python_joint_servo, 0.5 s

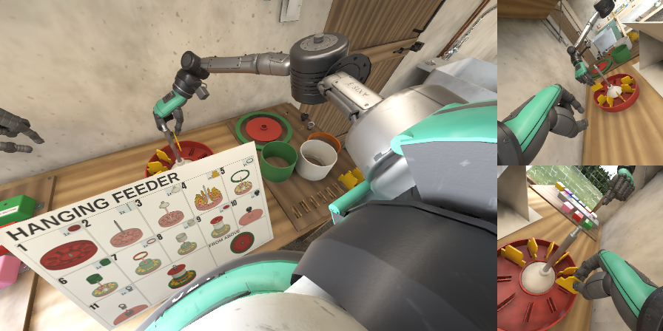R joints 92 26 -105 58 141 -58 -73, 580 -56 126, -1 11 -99, 5 99 11, 0, tips 15 40 124, 24 53 126, 8 53 126, -10 42 56, -22 42 51. L joints 79 54 -68 69 131 -75 -71, 558 231 239, 6 -33 -94, -16 93 -34, 5, tips 15 -33 125, 16 -61 126, 6 -44 75, -10 -40 66, -22 -39 60. Torso joints 319. Base. Head -31 50. Camera 89 -40 517, 50 -33 -80, -52 -85 3
right.servo_j([1.612, 0.449, -1.834, 1.005, 2.453, -1.010, -1.281])
right.gripper.move(0.000)
right.move_thumb(0.015, 0.040, 0.124)
right.move_index(0.024, 0.053, 0.126)
right.move_middle(0.008, 0.053, 0.126)
right.move_ring(-0.010, 0.042, 0.056)
right.move_little(-0.022, 0.042, 0.051)
left.servo_j([1.383, 0.934, -1.190, 1.200, 2.293, -1.304, -1.246])
left.gripper.move(0.005)
left.move_thumb(0.015, -0.033, 0.125)
left.move_index(0.016, -0.061, 0.126)
left.move_middle(0.006, -0.044, 0.075)
left.move_ring(-0.010, -0.040, 0.066)
left.move_little(-0.022, -0.039, 0.060)
torso.move(0.319)
base.move(0.000, 0.000, 0.000)
head.move(-0.549, 0.878)

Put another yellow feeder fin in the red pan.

right.servo_j([1.538, 0.367, -1.775, 0.880, 2.406, -1.020, -1.311])
right.move_thumb(0.018, 0.061, 0.115)
right.move_index(0.021, 0.041, 0.121)
right.move_middle(0.006, 0.042, 0.120)
left.servo_j([1.381, 0.934, -1.190, 1.198, 2.295, -1.305, -1.248])
left.gripper.move(0.004)
left.move_thumb(0.015, -0.033, 0.124)
left.move_index(0.015, -0.062, 0.126)
left.move_middle(0.006, -0.044, 0.074)
left.move_little(-0.021, -0.039, 0.060)
